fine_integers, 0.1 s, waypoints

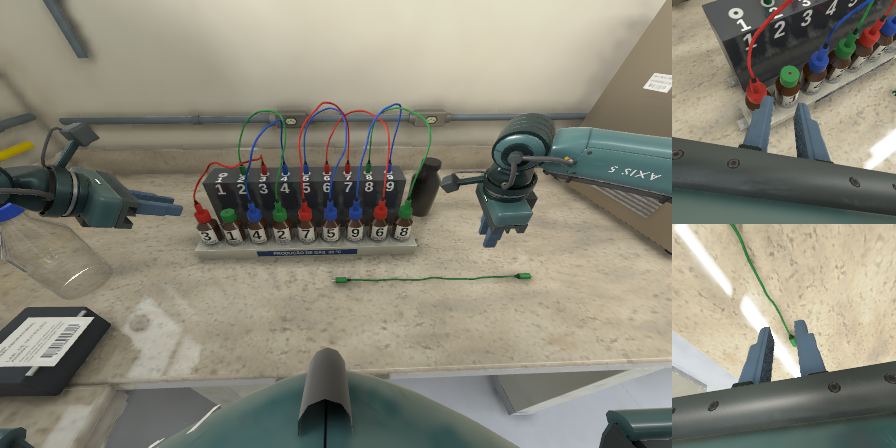R 434 -326 136, 8 -25 -97, 97 -18 13, 23. L 470 306 201, 63 -42 -65, -63 -77 -12, 23. Base. Camera 113 -2 459, 75 -2 -66, -3 -100 0
43445,-32613,13584,22373,18331,-1353,2335,46972,30603,20070,25171,-9763,12177,2334,0,0,0

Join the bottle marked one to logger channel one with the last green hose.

43231,-35325,13670,21713,18563,-2368,2335,44076,23008,19015,26314,-13446,8867,2334,-3,-15,-1
